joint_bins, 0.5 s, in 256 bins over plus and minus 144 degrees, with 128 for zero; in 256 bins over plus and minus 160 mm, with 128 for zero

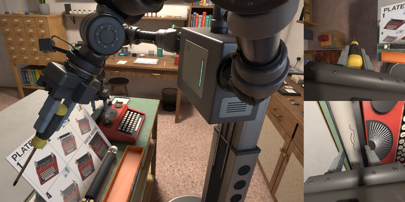R joints 96 45 -122 96 -62 1 70, 513 -375 905, 0 0 -100, -94 34 0, 56. L joints 141 38 -125 118 -71 -1 126, 565 321 1245, 56 15 -82, -48 -74 -47, 29. Torso joints 804. Base. Camera 437 704 1472, -19 -88 -44, -98 20 2

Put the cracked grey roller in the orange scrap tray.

128 128 128 128 128 128 128 36 128 128 128 128 128 128 128 0 128 128 128 128
